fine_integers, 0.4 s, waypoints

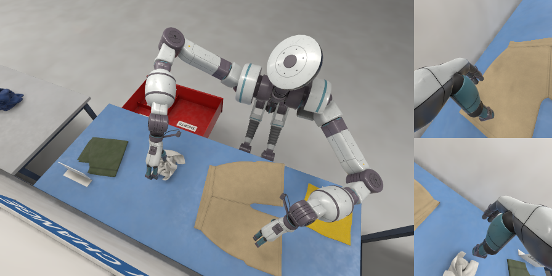R 731 -475 1067, 2 -2 -100, 100 2 2, 87, tips 21 6 154, 30 112 155, 6 114 154. L 814 126 924, 0 0 -100, -81 59 0, 90, tips 22 -3 154, 30 -115 155, 6 -113 154. Base. Camera 1043 -78 2011, -50 -21 -84, -36 93 -2
73110,-47515,106719,21769,22212,-31,8724,2140,558,15387,2975,11247,15504,598,11397,15439,81373,12606,92427,14208,-27997,-22,9026,2189,-331,15365,2976,-11455,15488,604,-11339,15430,0,0,0

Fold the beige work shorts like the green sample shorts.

76184,-41817,104040,18899,25053,26,7651,2141,995,15328,2978,10791,15517,599,10903,15440,83412,14131,91765,12363,-28872,29,8072,2159,-1262,15404,2975,-10888,15520,606,-10811,15448,11,-14,0
